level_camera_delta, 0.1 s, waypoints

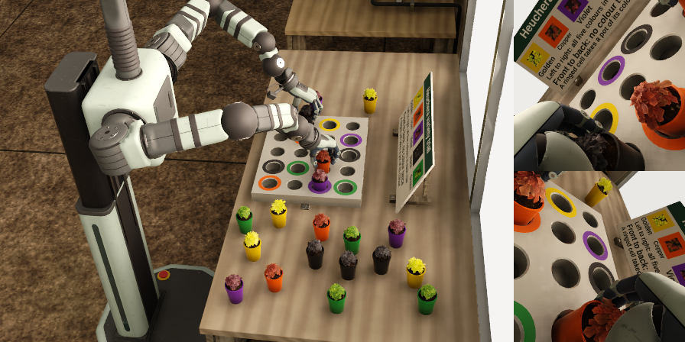R 92 1305 1558, 0 100 0, 82 0 57, 38, tips 13 13 104, 18 64 105, 3 63 106, -10 58 102. L 58 1303 1782, 0 100 0, -99 0 17, 38, tips 13 -12 105, 17 -62 106, 3 -63 105, -10 -57 102. Base. Camera 1370, -5 65 76, 100 8 0

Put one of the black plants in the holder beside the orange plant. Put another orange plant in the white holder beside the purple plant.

R500513500500500500486t500509499i500495499m500496499r500500500 L500511499501501500486t500491499i500506499m500504499r500500500 B500500500
